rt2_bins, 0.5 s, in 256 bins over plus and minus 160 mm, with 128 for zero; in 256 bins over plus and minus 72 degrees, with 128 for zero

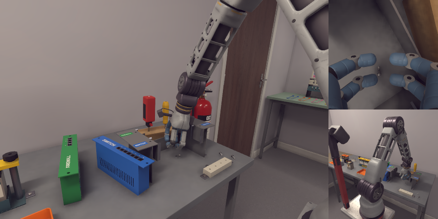R 815 -24 54, 24 11 -97, 85 -51 15, 18, tips 18 -17 131, 18 17 131, -18 17 131, -18 -17 131. Base. Camera 336 412 377, 74 -61 -27, -63 -78 3

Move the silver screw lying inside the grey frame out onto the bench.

0 125 125 112 128 128 128 219 128 128 128 128 128 128 128 128 128 128 128 128 128 128 128
